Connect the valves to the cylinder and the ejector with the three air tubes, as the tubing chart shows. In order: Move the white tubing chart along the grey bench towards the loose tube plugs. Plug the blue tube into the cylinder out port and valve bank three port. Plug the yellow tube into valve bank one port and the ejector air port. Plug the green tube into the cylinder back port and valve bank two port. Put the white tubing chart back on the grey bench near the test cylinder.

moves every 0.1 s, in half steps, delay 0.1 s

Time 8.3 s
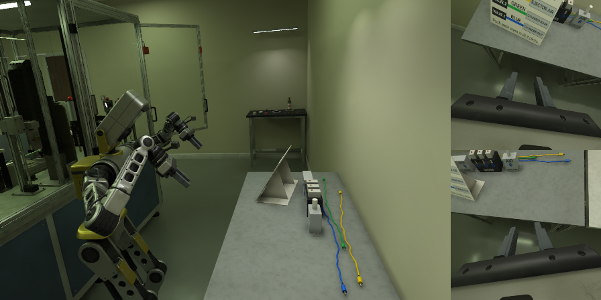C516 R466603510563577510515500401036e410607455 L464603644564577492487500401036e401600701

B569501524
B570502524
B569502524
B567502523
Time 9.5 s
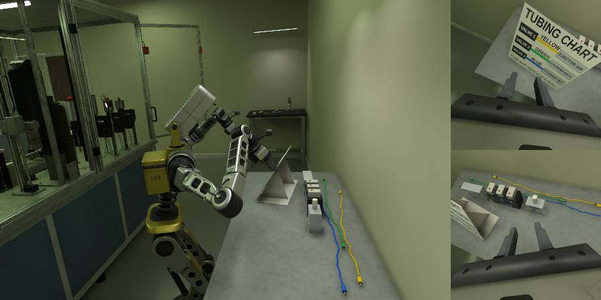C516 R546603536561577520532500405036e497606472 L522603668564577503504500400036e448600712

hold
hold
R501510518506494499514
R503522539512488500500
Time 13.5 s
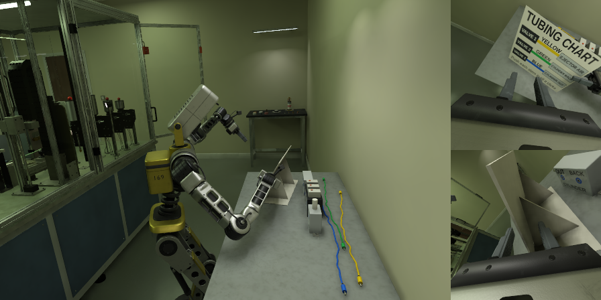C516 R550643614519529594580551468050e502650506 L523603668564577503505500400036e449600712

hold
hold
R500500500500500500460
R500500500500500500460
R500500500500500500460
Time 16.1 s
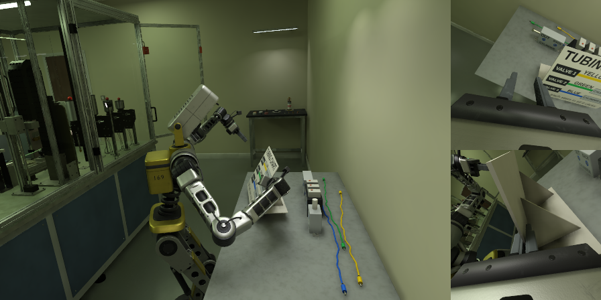C516 R537632566484530594586550499003e488637477 L523603668564577503505500400036e449600712

hold
hold
R500498500504500501500
B501500494
B501500484
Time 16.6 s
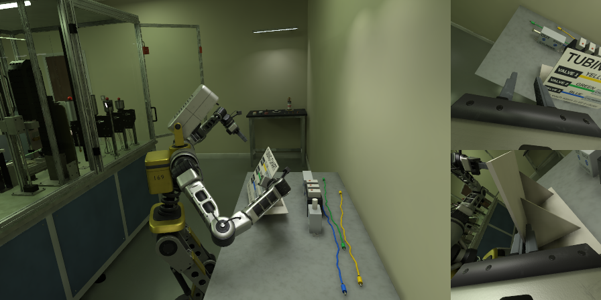C516 R537632566484530594586551498003e488637477 L523603668564577503505500400036e450600712

B500500471
L500500498 B500500460
B500500450
R500498498504500500500 L502500498 B500500441
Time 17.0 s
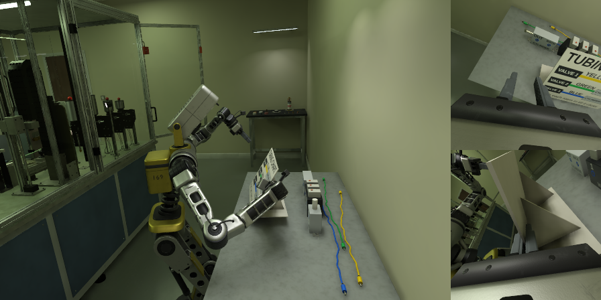C516 R535632556493530595586551490003e476637471 L531603659564577497495500400036e464600709

B500500433
B500500427
B500500424
B500500422
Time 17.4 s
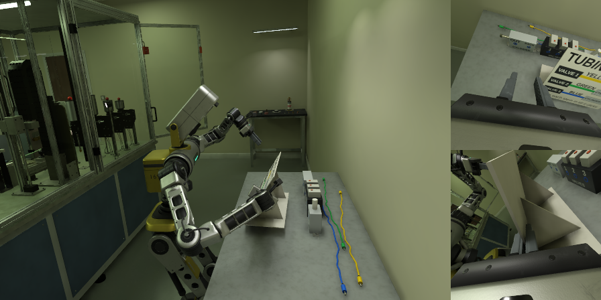C516 R528632534513530595582551473003e451637464 L544603637562577484475500403036e490600699

B500500421
B500500423
B500500427
B500500432
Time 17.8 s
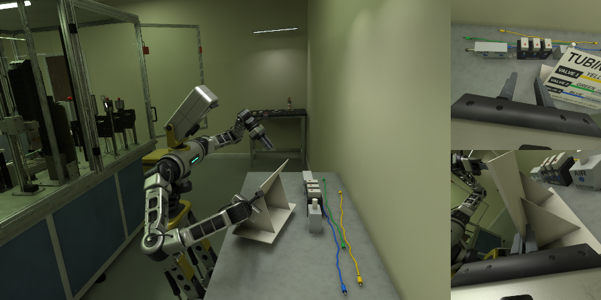C516 R514632513534530589573551455003e423637462 L554603609557577470453500412036e515600682

B500500439
B500500447
B500500457
R501498502 B500500468
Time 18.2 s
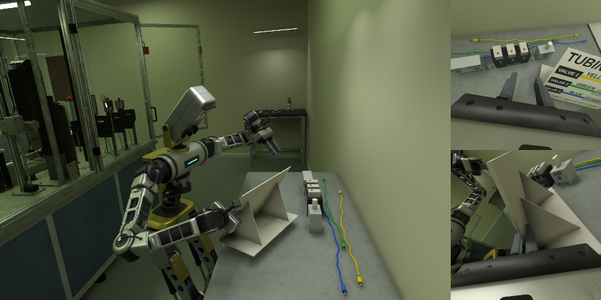C516 R500632500549530582564551443003e404637465 L556603587551577461439500421036e530600667

L499500503 B500500481
B500500492
R502498503 L499500503
hold
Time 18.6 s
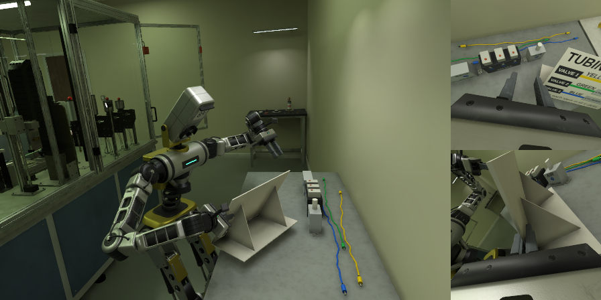C516 R496632496553530579562551440003e400637466 L556603581549577458435500424036e533600664

hold
hold
R498502478503506498500
R495504451503512498500
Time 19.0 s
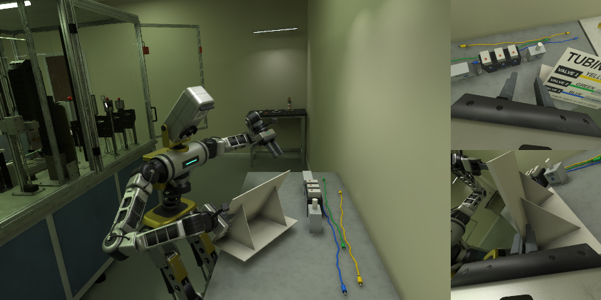C516 R496632496553530579562551440003e399637466 L556603581549577458435500424036e533600664

R492504424501518497500
R491506408501520497500
R492506398502522499500
R492508396502524499500
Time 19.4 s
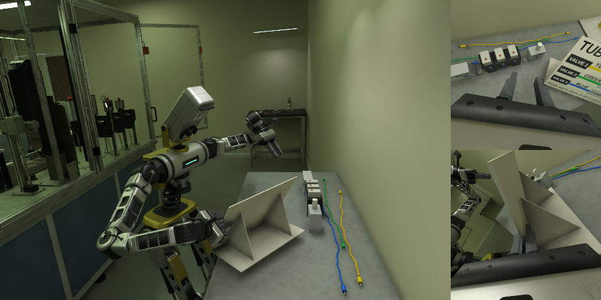C516 R495633479564529572553551432003e394635466 L556603581549577458435500424036e533600664

R492506396502526499500
R492506396502526499500
R491506394501524497500
R492506396501524497500
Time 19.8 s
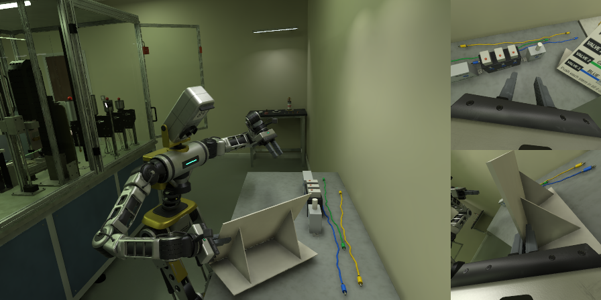C516 R493635457575530559539551424003e393632465 L556603581549577458435500424036e533600664

R493506404501522497500
R492508417501518497500
R495514444501512497500
R499522469502508499500
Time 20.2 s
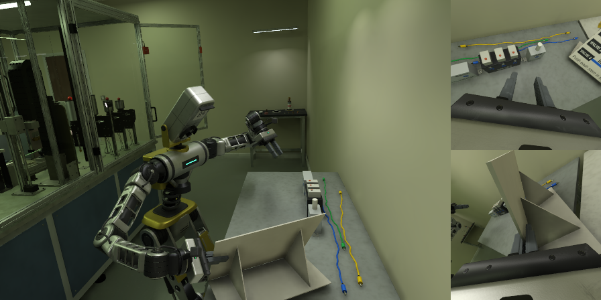C516 R491637437583530547528551418003e396631463 L556603581549577458435500424036e533600664

R500526488
R500524496502502496500
R500516500
R501504502501500497500
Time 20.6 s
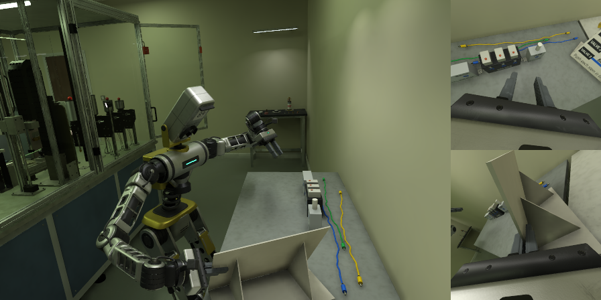C516 R491642434585529544525551418003e397633464 L556603581549577458435500424036e533600664

hold
hold
R500502500500500500533
hold
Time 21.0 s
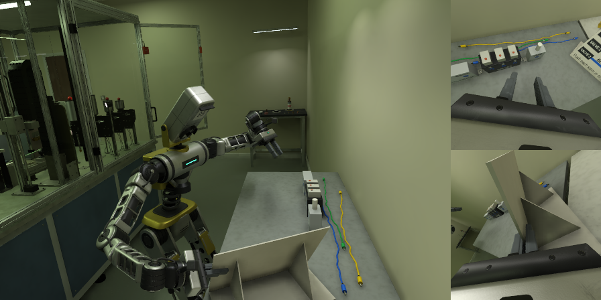C516 R491643435585530544526550418005e397633464 L556603581549577458435500424036e533600664

hold
hold
hold
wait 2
R479498490
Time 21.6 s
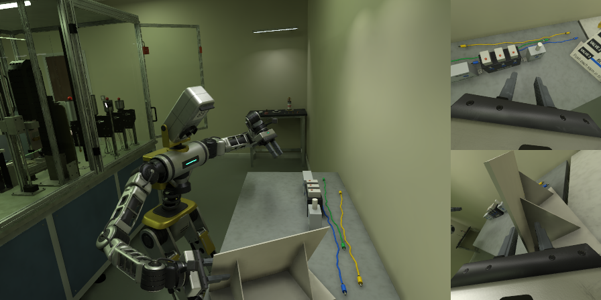C516 R491643435585529544525550418036e397633464 L556603581549577458435500424036e533600664

R454494477
R435490466
R431482466
R451452479498502504500
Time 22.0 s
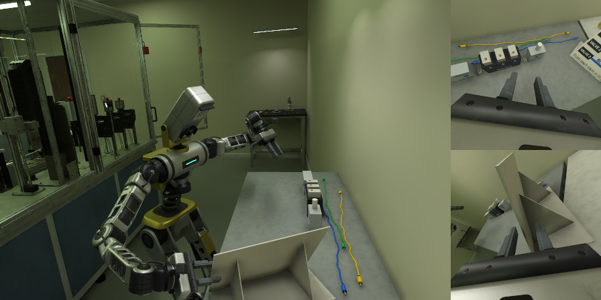C516 R481641429585529544525551417036e391629464 L556603581549577458435500424036e533600664

R477418498496504505500
R496400512494506506500
R503396515494506506500
R504394517494506506500
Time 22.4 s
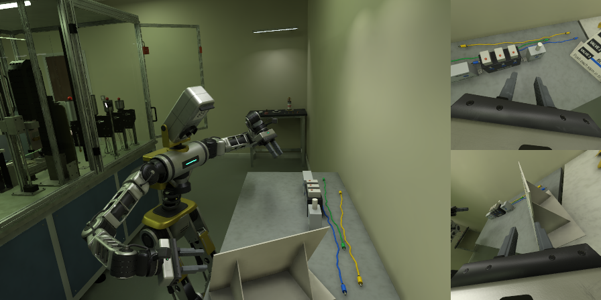C516 R476624429585534540521549415036e385619462 L556603581549577458435500424036e533600664

R505394518494506506500
R506394520494506506500
R505398523494508506500
R506414532494510509500
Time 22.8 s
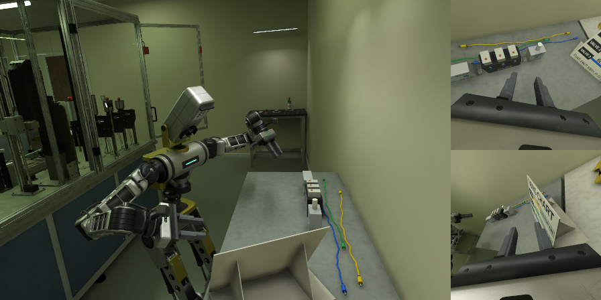C516 R477601433585540535514546412036e385611460 L556603581549577458435500424036e533600664

R509434544489512512500
R511458547485518517500
R510478546481522519500
R510492548481522522500
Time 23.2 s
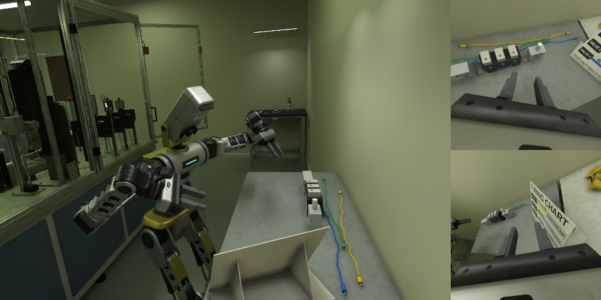C516 R479589442583552521499538408036e385605460 L556603581549577458435500424036e533600664

R511500555481522522500
R511508557481522522500
R510516556481522522500
R509530554481522522500
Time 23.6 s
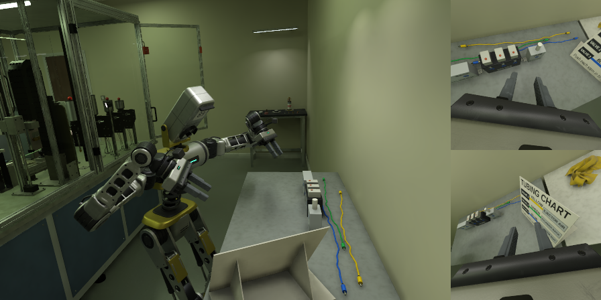C516 R481590454575566499479522405036e390604458 L556603581549577458435500424036e533600664

R510546556482522521500
R509566551486518519500
R507578543486516516500
R503570531490512511500
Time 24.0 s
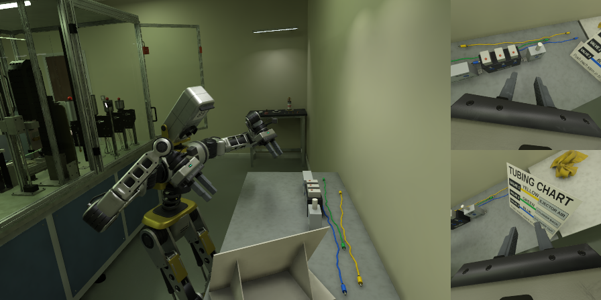C516 R483601465563575479462506408036e396605457 L556603581549577458435500424036e533600664

R502550522494506506500
R501526509498502504500
hold
R500500500
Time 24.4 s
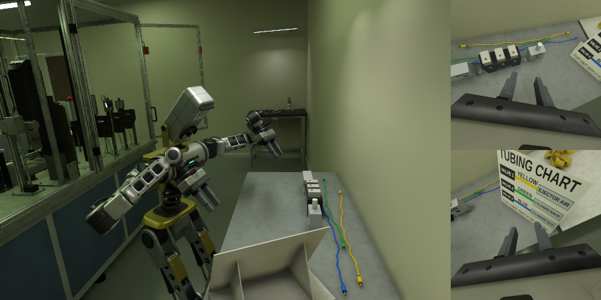C516 R484610469559576473458500409036e397607457 L556603581549577458435500424036e533600664

hold
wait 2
B500500503
B500500510
B500500520
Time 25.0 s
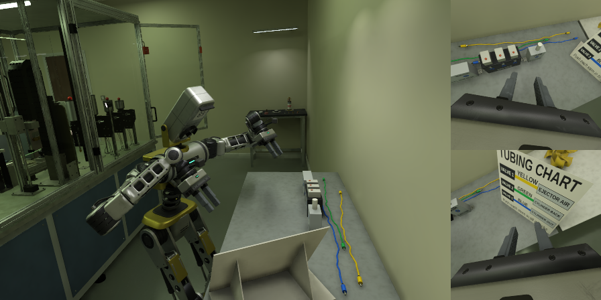C516 R484610469559576474459500409036e398607456 L556603582549577459435500424036e532600665

B500500531
R501500502 L501500502 B500500542
B499500551
L499500503 B499500559
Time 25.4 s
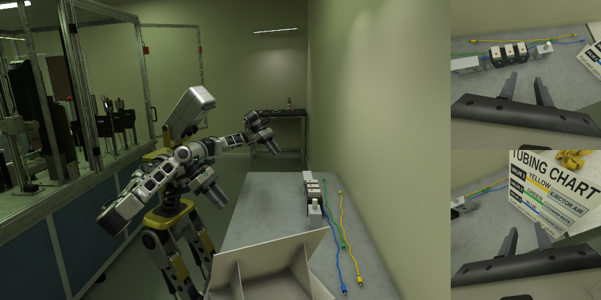C516 R496610475561576480468500405036e414607453 L556603595553577464443500418036e521600677

R501500502 B499500566
B500500572
B500500576
L501500502 B499500579
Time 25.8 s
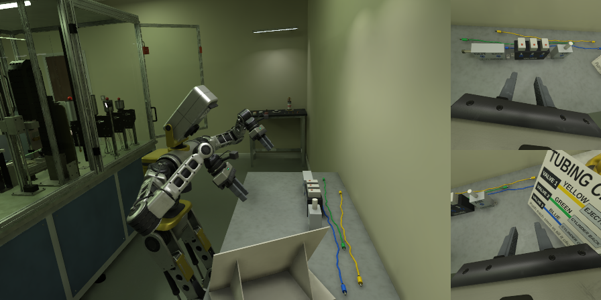C516 R516610491564577492488500401036e441607453 L550603620559577475461500408036e499600694

B499500581
R500498500 B499500580
B500500578
B500500575
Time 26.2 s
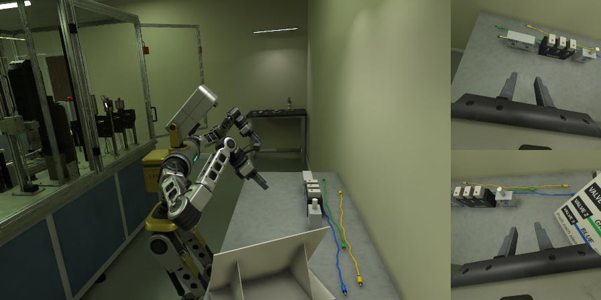C516 R535610514564577508512500401036e472607460 L538603648563577490484500401036e470600708

B499500571
B499500565
B499500557
L500500498 B500500548
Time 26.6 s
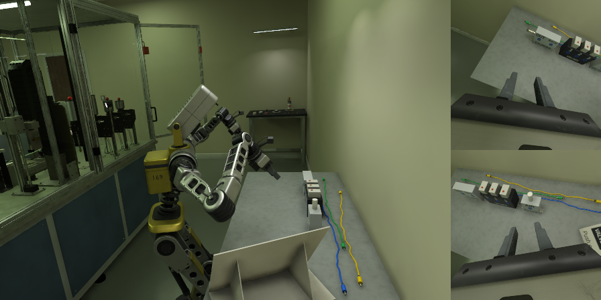C516 R547610537561577521532500405036e495607470 L522603669564577503504500400036e445600713

B500500539
R499500498 L502500499 B500500529
B500500518
R499500498 L502500499
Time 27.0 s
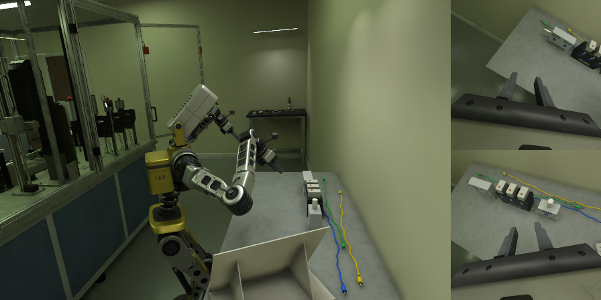C516 R551610550558577527542500409036e504607476 L512603678563577510515500401036e433600714

B504500493
L501500498 B512500478
R502502499 B522499463
L504502499 B530498450
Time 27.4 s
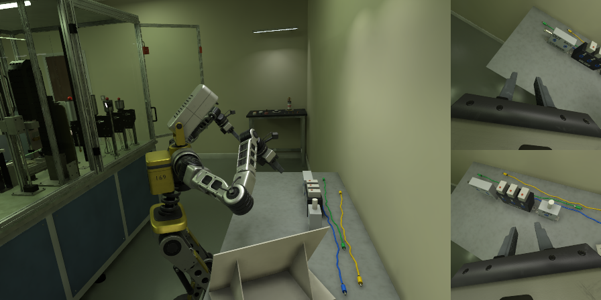C516 R552609546560576525539500408036e502607473 L519603676564577508512500401036e446600715

R503502497 L505502497 B536498440
R501500496500502500500 B540498432
B542498428
R500500500 B542497428
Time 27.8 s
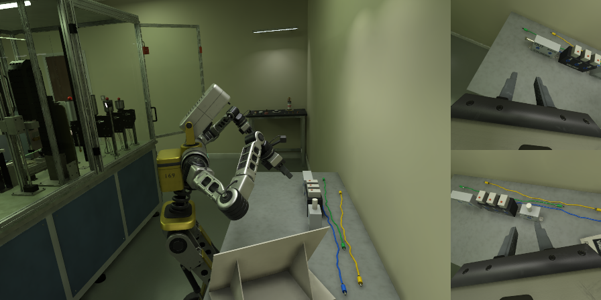C516 R559610527563576513520500402036e496607464 L550603660564577496493500400036e488600712

B540497431
B536497437
B531498447
B524499460
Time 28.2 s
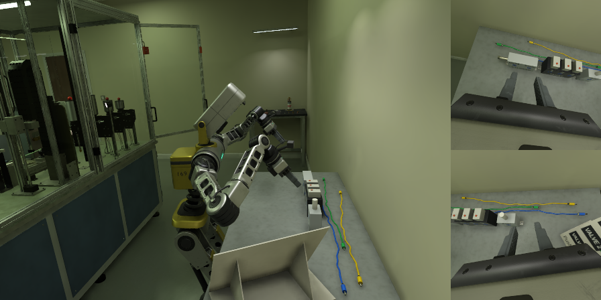C516 R562610505564576500500500400036e488606457 L580603638562577483474500404036e526600702

R500500502 L498498502 B515500475
B506500489
R499498504500498500500 L497498505
R498498502
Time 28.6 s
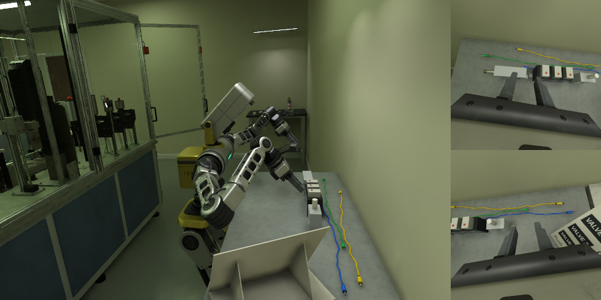C516 R562610499564576496494500400036e486607455 L588603630560577479467500405036e536600698

R500500500500500500500
hold
hold
hold
R511508494500508500500 L506506499498492502488
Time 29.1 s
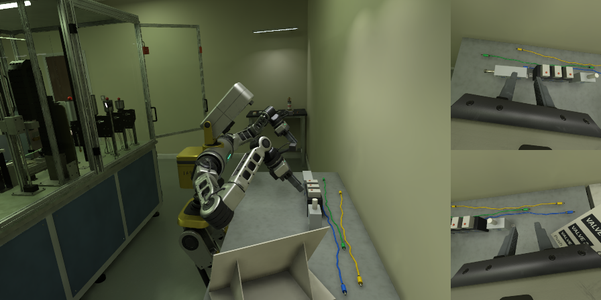C516 R562610499564576497495500400036e486607455 L588603630561577479467500405036e535600698

R522516486500518500500 L511510496499484506500
R535526479500528500500 L517516493500476508500
R542532476500534500500 L521520494498470511500
R544534473500536500500 L523524493496466511500
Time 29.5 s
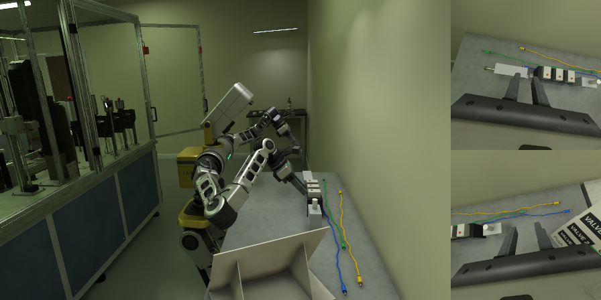C516 R567614495563577487480500402036e492609457 L590605629559579487480498402024e541601694

R545534471500538500500 L525524493498464511500e535494469
R543536471500538500500 L523522491498464511500e531486472
R543536471500538500500 L523522491498466511500
R539536470500538500500 L521524492496466513500
